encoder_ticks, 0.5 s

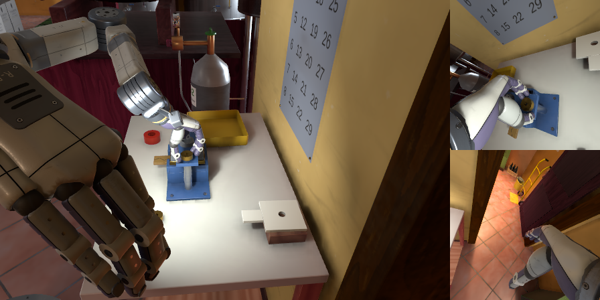R joints 97 13 -57 79 55 -106 52, 624 -35 398, 0 0 -100, 100 0 0, 96, tips 15 -12 123, 21 106 124, 4 106 125, -13 107 122, -28 104 102. L joints 110 78 -120 124 54 -94 113, 446 435 124, -1 0 -100, -41 -91 0, 39, tips 15 -20 125, 23 -74 125, 6 -74 125, -10 -40 61, -22 -40 56. Torso joints 639. Base. Camera 785 -161 598, -30 77 -56, 92 38 3
3148,2195,1402,2943,2669,843,2637,96,15,-12,123,21,106,124,4,106,125,-13,107,122,-28,104,102,3300,2940,686,3459,2657,983,3328,39,15,-20,125,23,-74,125,6,-74,125,-10,-40,61,-22,-40,56,639,0,0,2048

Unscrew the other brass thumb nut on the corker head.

3148,2194,1402,2942,2669,844,2637,96,15,-12,123,21,106,124,4,106,125,-13,107,122,-28,104,102,3282,3159,745,3450,2756,1416,2489,38,15,-20,125,23,-73,125,7,-73,125,-10,-40,65,-21,-39,60,639,0,0,2048
